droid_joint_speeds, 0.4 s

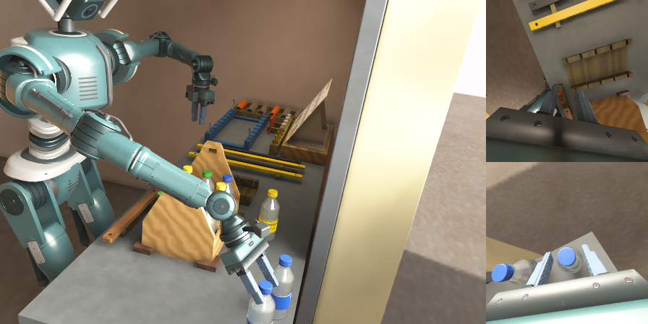R joints 84 28 -117 39 -96 33 -138, 738 -375 913, 62 -17 -77, -27 -96 0, 56. L joints 118 88 -119 128 -90 89 -80, 322 360 1006, 0 0 -100, 86 -51 0, 32. Torso joints 442. Base. Camera 801 -1150 1539, -17 90 -40, 96 24 12

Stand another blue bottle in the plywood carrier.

[0.01, 0.00, -0.03, 0.02, -0.04, -0.02, 0.06, 0.78, 0.00, 0.00, 0.00, 0.00, 0.00, 0.00, 0.00, 0.71, 0.000, 0.000, 0.000, 0.000]
